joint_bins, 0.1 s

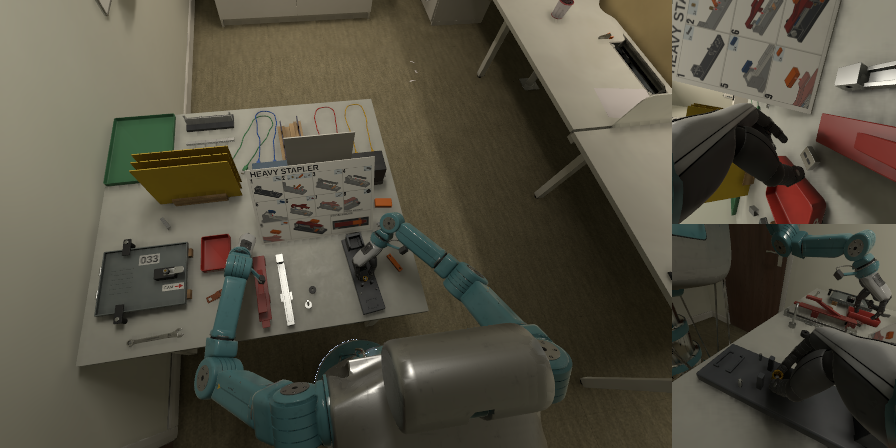R joints 49 6 -52 56 85 -90 -53, 382 -7 888, -50 -3 -86, -12 99 3, 3, tips 15 34 124, 16 60 125, 7 45 63. L joints 21 43 -19 93 27 -57 -10, 536 401 908, 16 39 -91, -92 39 0, 28, tips 15 -17 125, 16 -76 125, 6 -43 75. Torso joints 389. Base. Camera 113 192 1966, 41 -11 -91, -16 -99 5

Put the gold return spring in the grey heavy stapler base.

128 128 128 129 128 128 129 0 128 128 128 128 128 128 128 128 128 128 128 128 128 128 128 128 74 128 128 128 128 128 128 128 128 128 128 128 128 128
